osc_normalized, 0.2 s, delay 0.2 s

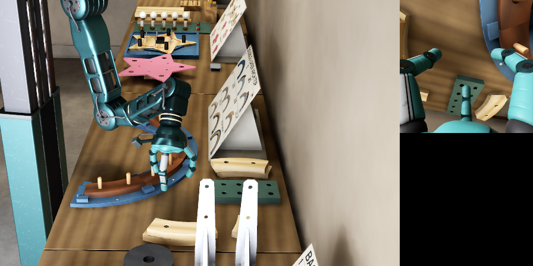R 362 -190 939, 0 1 -100, 9 100 1, 94, tips 0 -55 153, 48 28 152, -47 27 152. Base. Camera 635 -1575 1788, -12 88 -45, 99 15 2

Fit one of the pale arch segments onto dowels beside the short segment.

[0.129, -0.305, 0.000, 0.002, 0.006, -0.379, -0.28, 0.000, 0.000, 0.000, 0.000, 0.000, 0.000, 0.000, 0.000, 0.000, 0.000, 0.000, 0.000]
